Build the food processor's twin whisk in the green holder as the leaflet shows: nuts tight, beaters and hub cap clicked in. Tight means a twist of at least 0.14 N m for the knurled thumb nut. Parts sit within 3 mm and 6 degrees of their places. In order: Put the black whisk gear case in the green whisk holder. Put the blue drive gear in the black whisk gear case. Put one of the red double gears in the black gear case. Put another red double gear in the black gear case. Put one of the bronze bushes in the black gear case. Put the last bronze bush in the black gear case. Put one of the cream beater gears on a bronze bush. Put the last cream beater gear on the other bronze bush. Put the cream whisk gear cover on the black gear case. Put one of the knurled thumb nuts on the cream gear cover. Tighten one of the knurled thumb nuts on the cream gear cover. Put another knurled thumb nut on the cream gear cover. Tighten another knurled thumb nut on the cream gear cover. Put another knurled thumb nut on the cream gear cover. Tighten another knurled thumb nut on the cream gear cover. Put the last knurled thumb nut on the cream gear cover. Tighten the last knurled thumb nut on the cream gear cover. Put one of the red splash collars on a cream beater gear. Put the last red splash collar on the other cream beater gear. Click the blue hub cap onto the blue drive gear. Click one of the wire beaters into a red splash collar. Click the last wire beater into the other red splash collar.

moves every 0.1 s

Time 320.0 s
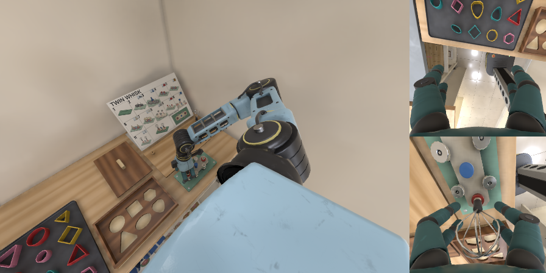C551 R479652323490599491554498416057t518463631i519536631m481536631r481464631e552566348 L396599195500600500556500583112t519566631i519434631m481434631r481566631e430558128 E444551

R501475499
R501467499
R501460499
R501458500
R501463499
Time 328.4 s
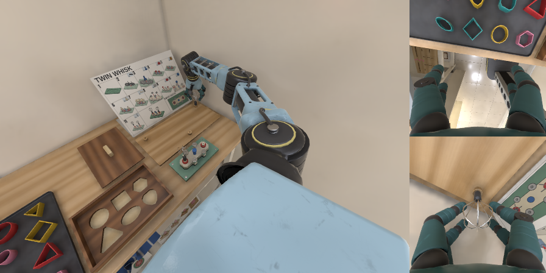C551 R491622428504597524401500517037t518474631i519527631m481527631r481473631e531561352 L396599195500600500556500583112t519566631i519434631m481434631r481566631e430558128 E444551

R500515499t500504500i500496500m500495500r500505500
R500514499i500496501m500497501
R501511499t500508498i500488497m500488497r500512497
R501508499t500499500i500500501m500500501r500500501
Rt500498501i500503501m500503501r500497501
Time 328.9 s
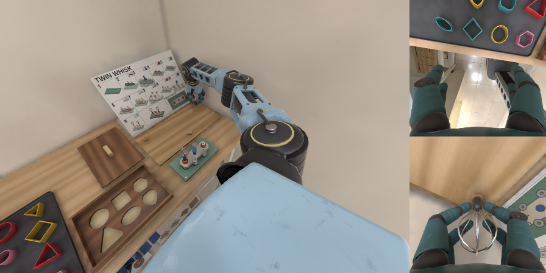C551 R490628429504597524401500517018t518482629i519516629m481516629r481484629e529563351 L396599195500600500556500583112t519566631i519434631m481434631r481566631e430558128 E444551

hold
hold
hold
Rt500505500i500495500m500495500r500505500
hold
Rt500505500i500495500m500495500r500505500
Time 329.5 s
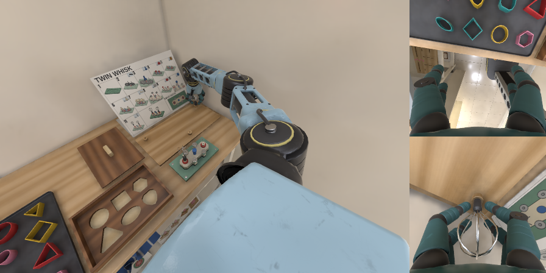C551 R490628429504597524401500517021t518482631i519519631m481518631r481482631e529564351 L396599195500600500556500583112t519566631i519434631m481434631r481566631e430558128 E444551

Rt500505500i500495500m500495500r500505500
Rt500505500i500495500m500495500r500505500
Rt500505500i500495500m500495500r500505500
Rt501500500i500499500m500495500r500505500
Rm500495500r500505500
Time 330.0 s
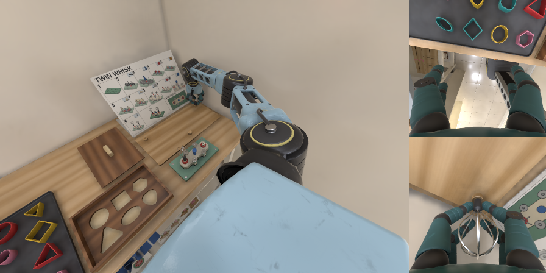C551 R490628429504597524401500517012t518486632i519515632m481511631r481489631e529564351 L396599195500600500556500583112t519566631i519434631m481434631r481566631e430558128 E444551

Rm500495500r500505500
Rm500495500r500505500
Rt500504499i500494498m500496498r500504498
Rt499511496i500484494m500488494r500512494
Rt499516492i500476488m500480487r500520487
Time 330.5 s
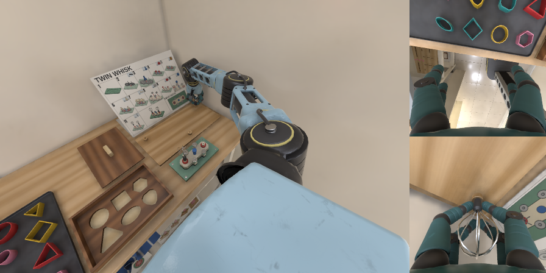C551 R490628429504597524401500517010t519487631i519513631m481506630r481494631e529564351 L396599195500600500556500583112t519566631i519434631m481434631r481566631e430558128 E444551

Rt500517492i500474486m500478486r500522486
Ri500474486m500478487r500522487
hold
hold
R501492499
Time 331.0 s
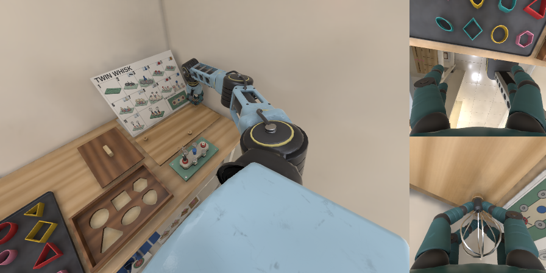C551 R490628429504597524401500517009t519488630i519513631m481505630r481495630e529564351 L396599195500600500556500583112t519566631i519434631m481434631r481566631e430558128 E444551

R501485498500498501500
R501478494500492501500
R501476488500485500500
R501480474500474500500
R502486461500464500500
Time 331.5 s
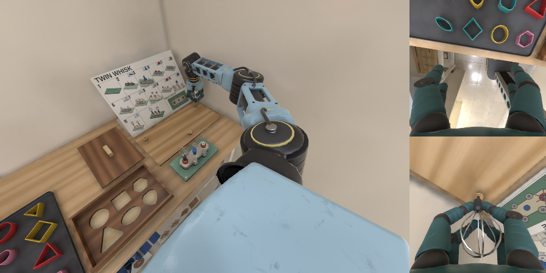C551 R490620425500597525400500501009t519488630i519513631m481505630r481495630e539561352 L396599195500600500556500583112t519566631i519434631m481434631r481566631e430558128 E444551

R503492451499457500500
R504495446499455500500 L501499499
R504497443498454500500
R504497442498454500500
R504498442498453500500
